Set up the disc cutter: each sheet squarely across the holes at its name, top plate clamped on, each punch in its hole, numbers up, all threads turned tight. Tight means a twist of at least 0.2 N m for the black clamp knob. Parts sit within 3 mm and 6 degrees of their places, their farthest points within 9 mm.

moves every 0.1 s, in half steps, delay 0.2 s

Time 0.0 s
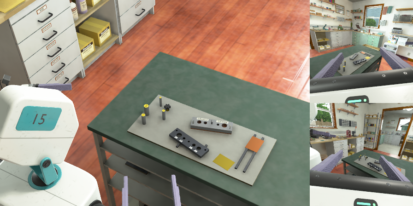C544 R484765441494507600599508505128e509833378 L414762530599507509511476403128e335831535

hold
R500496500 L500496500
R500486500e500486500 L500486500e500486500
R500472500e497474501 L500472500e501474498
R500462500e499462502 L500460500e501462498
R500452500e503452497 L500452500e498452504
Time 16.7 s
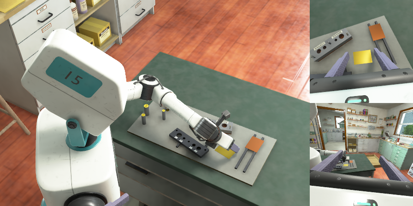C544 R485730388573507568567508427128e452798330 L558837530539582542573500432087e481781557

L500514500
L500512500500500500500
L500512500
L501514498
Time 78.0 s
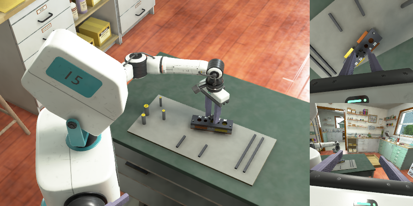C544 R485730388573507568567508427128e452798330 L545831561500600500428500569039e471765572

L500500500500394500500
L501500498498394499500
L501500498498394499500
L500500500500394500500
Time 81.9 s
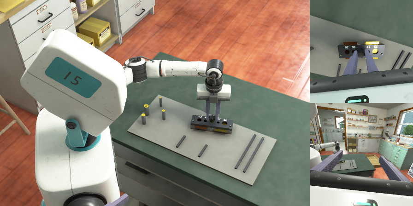C544 R485730388573507568567508427128e452798330 L546831561501600501598499479024e471770571

L500522500499594502500
L500522500500594500500
L500522500500594500500
L498522499500592500500
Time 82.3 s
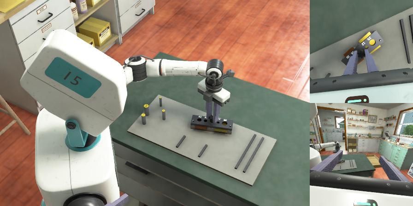C544 R485730388573507568567508427128e452798330 L546832561501600500554500416024e471768572

L498522499500592500500
L498524499500594500500
L500524500500594500500
L500524500500594500500
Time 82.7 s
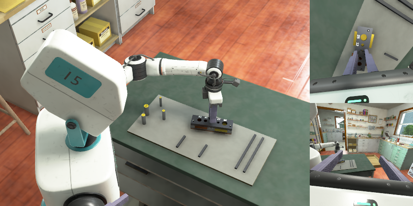C544 R485730388573507568567508427128e452798330 L546832561501600500496500400024e471768572

L500526500500594500500
L500526500500594500500
L500526500500594500500
L500526500500594500500
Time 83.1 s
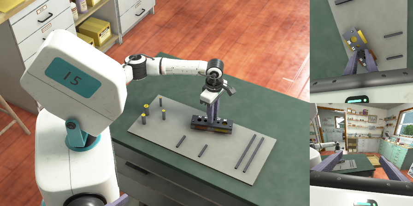C544 R484730388573507568567508427128e452798330 L546832561500600499432500426024e471767572

L500526500500594500500
L500528500501594498500
L500526500501592498500
L500526500500592500500
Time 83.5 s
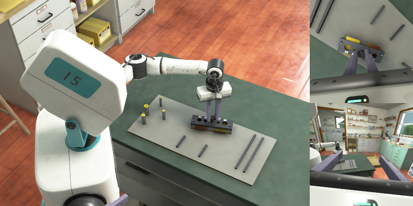C544 R484730388573507568567508427128e452798330 L545832561500600499400500496024e472766572

L500526500500594500500
L500526500500594500490
L500526500500594500500
L500526500500594500500
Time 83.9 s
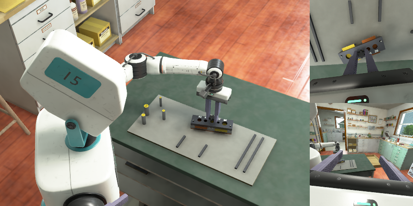C544 R484730388573507568567508427128e452798330 L545832561500600499416500554024e472765572

L500526500501594498500
L502526501501594498500
L502524501500570500500
L502524501500532500500
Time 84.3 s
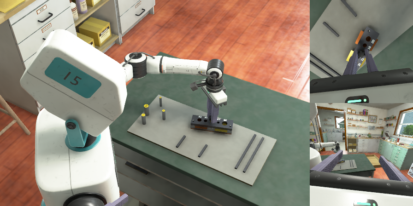C544 R484730388573507568567508427128e452798330 L545832561500600500471500596024e472764572

hold
hold
L502504501
hold
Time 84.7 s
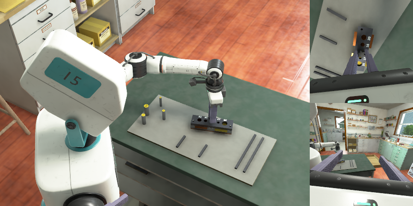C544 R484730388573507568567508427128e452798330 L545832561499600500493500600024e472764572

hold
hold
L500500500
hold
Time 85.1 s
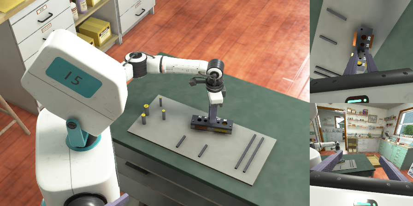C544 R485730388573507568567508427128e452798330 L545832561499600500493500600024e472764572

hold
hold
L500500500500500500515
hold
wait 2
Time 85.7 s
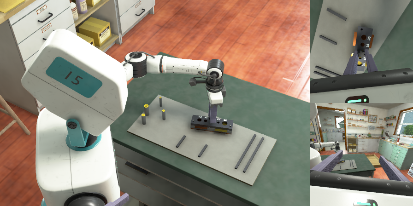C544 R485730388573507568567508427128e452798330 L545832561499600500493500600024e471764572

hold
hold
L500502500500484500500
L500504500500464500500
L502504501500436500500
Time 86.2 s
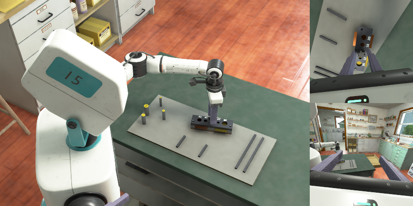C544 R485730388573507568567508427128e452798330 L545832561499600500493500600039e471764572

L503502499500410500500
L500502500500400500500
L498502499500398500500
L498500499500396500500
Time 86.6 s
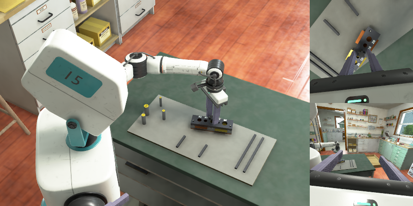C544 R485730388573507568567508427128e452798330 L546832561500600500441500581039e471765572

L500500500500396500500
L500500500500398500500
L500500500500398500500
L500500500500396500500
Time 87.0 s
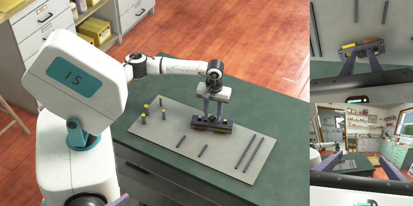C544 R485730388573507568567508427128e452798330 L545832561500600500401500516039e471766572

L500500500500396500500
L500502500500398500500
L500502500498398499500
L500500500498396499500
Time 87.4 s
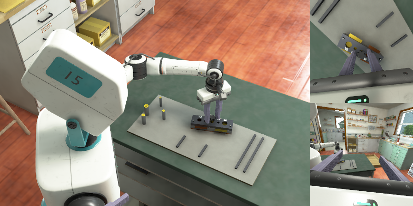C544 R485730388573507568567508427128e452798330 L545832561500600500419500441039e471767572

L500500500500396500500
L500500500500398500500
L500500500500398500500
L500500500500398500500
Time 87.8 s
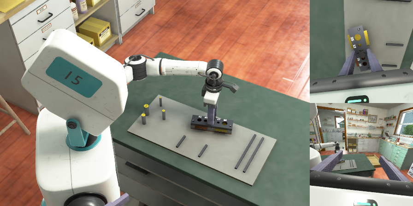C544 R485730388573507568567508427128e452798330 L545832561500600500484500401039e471768572

L500500500500398500500
L500500500500396500500
L500500500500396500500
L500500500500398500500
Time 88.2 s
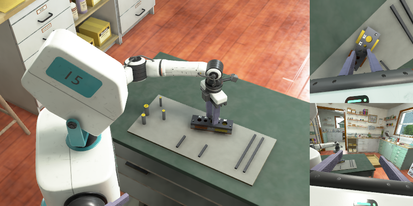C544 R485730388573507568567508427128e452798330 L545832561501600500550500413039e471769572

L500500500500398500500
L500500500499396502500
L500500500499396502500
L500500500500398500500
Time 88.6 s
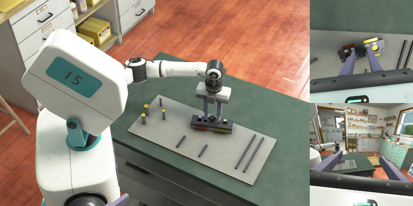C544 R485730388573507568567508427128e452798330 L545832561500600500599500483039e471771571

L500502500500404500500
L500500500500440500500
L500500500500480500500
hold
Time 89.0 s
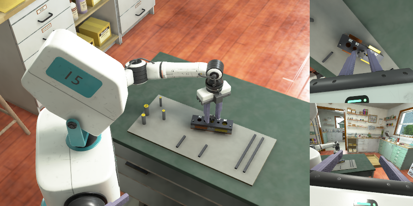C544 R485730388573507568567508427128e452798330 L545832561500600500585500553039e471772570

L500500500500500500477
hold
hold
hold
hold
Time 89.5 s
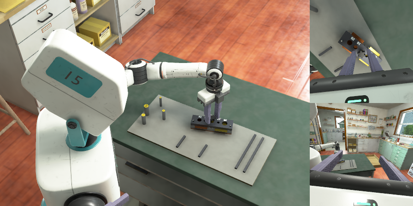C544 R485730388573507568567508427128e452798330 L545832561500600500583500556039e471772571

hold
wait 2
L500504500500522500500
L500508500500558500500
L500514500500582500500
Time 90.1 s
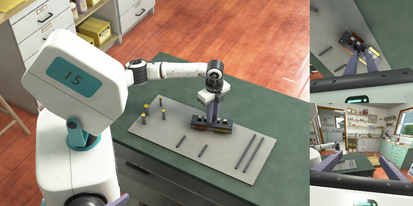C544 R485730388573507568567508427128e452798330 L546832561500600500583500556024e471772571

L500516500500592500500
L500518500500594500500
L500520500500592500500
L500520500500592500500
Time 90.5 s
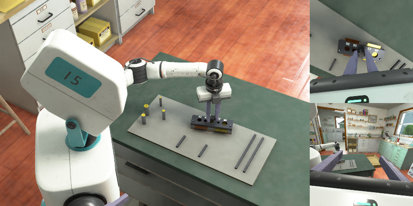C544 R485730388573507568567508427128e452798330 L546832561500600500600500496024e471771571

L500520500500594500500
L500522500500594500500
L500522500500594500500
L500522500500592500500
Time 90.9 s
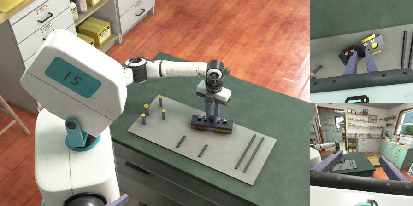C544 R485730388573507568567508427128e452798330 L545832561500600500579500439024e471770571

L500522500500592500500
L500522500500594500500
L500524500500594500500
L500524500500594500500
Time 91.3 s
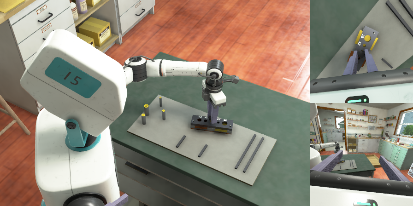C544 R485730388573507568567508427128e452798330 L545832561500600500522500402024e471769571

L500524500500594500500
L500526500500592500500
L500526500500592500500
L500526500500594500500
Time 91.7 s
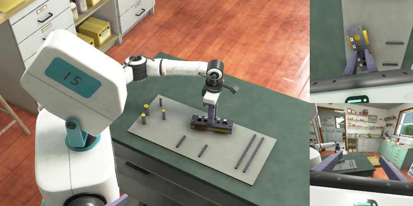C544 R485730388573507568567508427128e452798330 L545832561500600500446500416024e472767572

L500526500500594500500
L500526500500594500500
L500526500500594500500
L500528500500592500500
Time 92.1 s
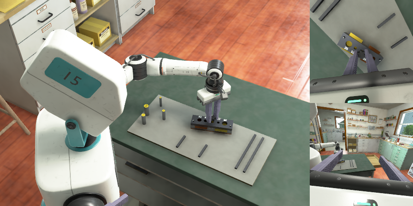C544 R484730388573507568567508427128e452798330 L545832561500600500405500470024e472766572

L500528500500592500500
L500526500500594500500
L500526500500586500500
L500526500500562500500
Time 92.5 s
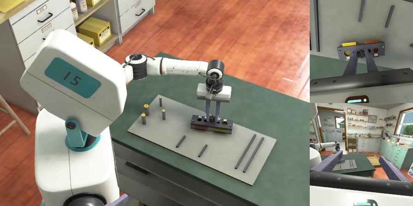C544 R484730388573507568567508427128e452798330 L546833561499600500408499538024e472766572

L500526500500542500500
L500526500500534500500
L500524500500532500500
L500524500500532500500
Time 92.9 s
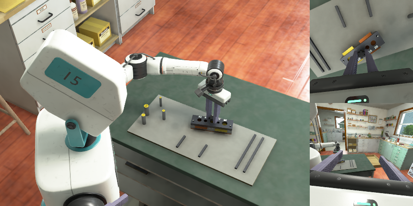C544 R484730388573507568567508427128e452798330 L546833561500600500432499573024e472765572

L500524500500532500500
L500524500500542500500
L500524500500566500500
L500524500500580500500
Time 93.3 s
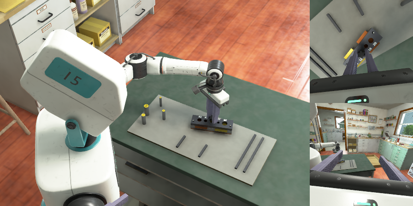C544 R485730388573507568567508427128e452798330 L546833561500600501451499587024e472765572

L500524500500556500500
hold
hold
L502504501500500500500
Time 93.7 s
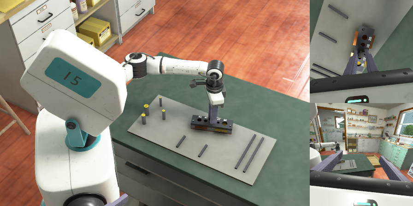C544 R484730388573507568567508427128e452798330 L546833561500600501489499599024e472765572

hold
hold
hold
hold
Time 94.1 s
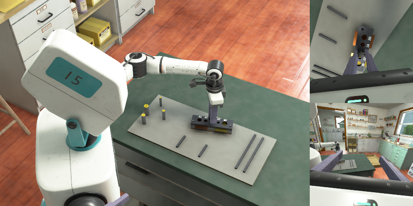C544 R485730388573507568567508427128e452798330 L546833561500600500490500599024e471765572

L502504501500508500500
L502504501500516500500
L502504501500516500500
hold
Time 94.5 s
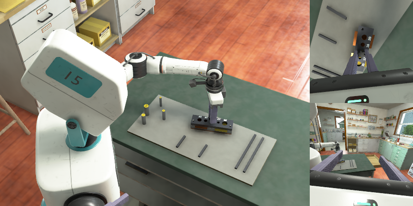C544 R485730388573507568567508427128e452798330 L546833561500600500494500600024e471764572

hold
L500504500500506500515
hold
hold
hold
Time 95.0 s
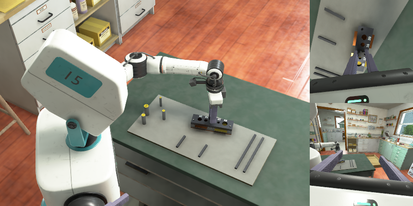C544 R485730388573507568567508427128e452798330 L546833561500600500496500600028e471764572

hold
hold
L500482500500498500500
L497462501500494500487
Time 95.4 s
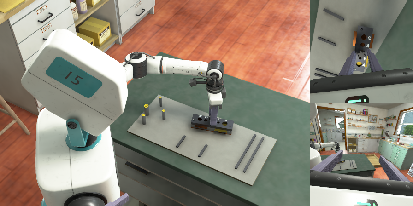C544 R485730388573507568567508427128e452798330 L546833561500600500498500600039e471765572

L493444506502484496500
L485438509502474495500
L482448512501464492500
L480462515501460492500
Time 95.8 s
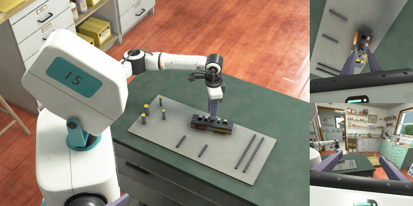C544 R485730388573507568567508427128e452798330 L544822562503600502486499599026e469760575

L480474515501458492500
L480482515500458491500
L478488514500458491500
L480490515500458491500
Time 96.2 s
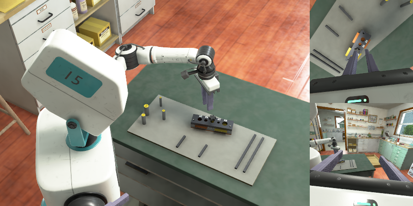C544 R485730388573507568567508427128e452798330 L540815565509600505456500590026e461759580

L480492515498458490500
L477494516498458490500
L477496516499458488500
L480498515497458488500
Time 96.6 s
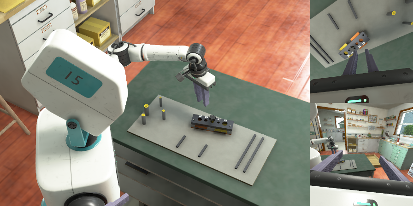C544 R485730388573507568567508427128e452798330 L535813569514599508430505571026e454759583

L480500515496458489500
L478500514494458489500
L479500513495458487500
L478500514495458487500
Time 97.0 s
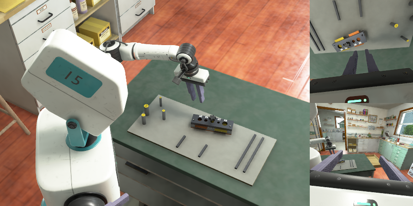C544 R485730388573507568567508427128e452798330 L530813572521597511412514545026e445759586

L480502515493460486500
L479504517492460488500
L479502517492460488500
L478502514493460486500
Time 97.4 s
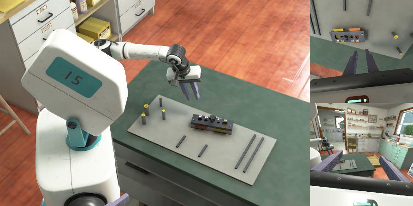C544 R485730388573507568567508427128e452798330 L526813575526596513405524518026e438759588

L478504514491460485500
L480504515489460484500
L480504515489460484500
L478504514489460484500
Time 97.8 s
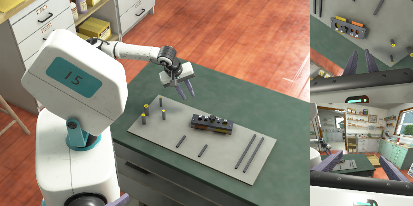C544 R485730388573507568567508427128e452798330 L522814578532593517407534487026e430758589

L478506514489462484500
L480506515488462484500
L478506514487462485500
L478504514488462484500
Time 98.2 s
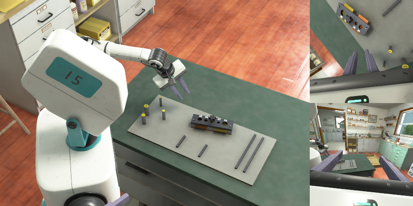C544 R485730388573507568567508427128e452798330 L516815582539590520423544454026e418755589

L478504514486462483500
L478504514486462483500
L480506515486464483500
L480506515484464482500
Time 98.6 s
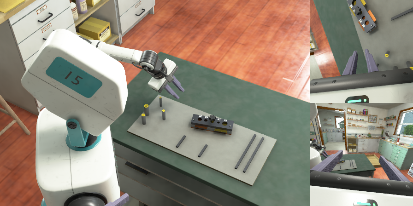C544 R485730388573507568567508427128e452798330 L512816585543587523442546432026e411753589

L478504514484464482500
L478504514484464482500e460492491
L478504514482464481500
L480504515482466481500
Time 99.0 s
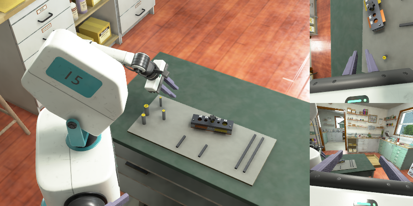C544 R485730388573507568567508427128e452798330 L507817589549583526474542413026e401749586

L478506514482466481500
L477504516482466481500
L477504516480466480500
L480506515481466478500
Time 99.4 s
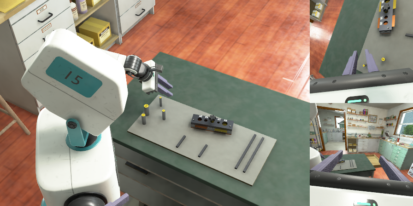C544 R485730388573507568567508427128e452798330 L503818591553580528500533406026e395747584

L480506515481468478500
L478508514480468480500
L479510513480470480500
L482512512481474483500
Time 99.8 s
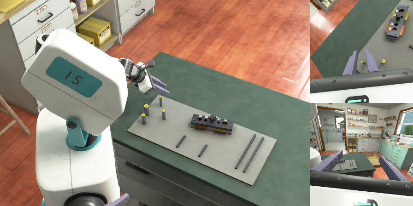C544 R485730388573507568567508427128e452798330 L498819595558575531528517406026e388745581

L487516510486482487500
L492518507493488492500
L497512503497494497500
hold
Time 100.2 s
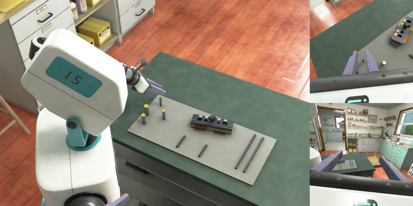C544 R485730388573507568567508427128e452798330 L494823597562572533546501411026e383747578

hold
hold
L500508500
L498518499
L498528499
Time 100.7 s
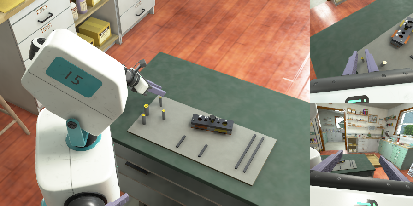C544 R485730388573507568567508427128e452798330 L494823597562572533547500412026e383747578

L498536499499500502500
L498532499
L498522499
L500512500
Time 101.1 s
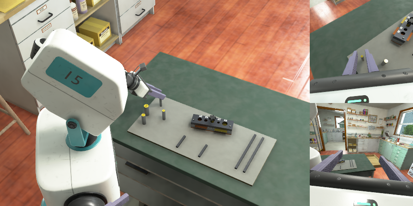C544 R485730388573507568567508427128e452798330 L494829597561572533547500412026e385748579

hold
hold
hold
L500500500500500500481
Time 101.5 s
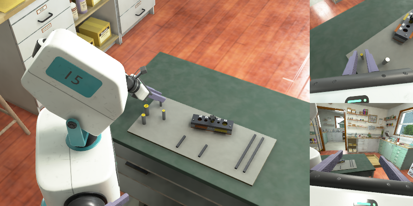C544 R485730388573507568567508427128e452798330 L494832597561572533547500412026e386749580

hold
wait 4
L500500500500500500497
hold
hold
